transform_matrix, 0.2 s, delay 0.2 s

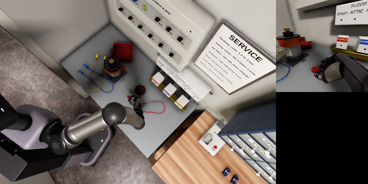R 437 -268 67, 10 76 -64, 99 -13 0, 3, tips 13 28 105, 13 50 106, 6 38 54, -8 36 48. Base. Camera 232 -443 1154, 23 14 -96, 53 -85 1
matrix: 0.082 0.991 0.101 0.437 0.638 -0.130 0.759 -0.268 0.766 0.003 -0.643 0.067; gripper: 0.003; thumb: 0.013 0.028 0.105; index: 0.013 0.050 0.106; middle: 0.006 0.038 0.054; ring: -0.008 0.036 0.048
base: 0.000 0.000 0.000

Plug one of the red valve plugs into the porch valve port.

matrix: 0.307 0.878 0.368 0.450 0.565 -0.479 0.672 -0.277 0.766 0.002 -0.643 0.073; gripper: 0.000; thumb: 0.014 0.036 0.102; index: 0.015 0.041 0.103; middle: 0.006 0.037 0.054
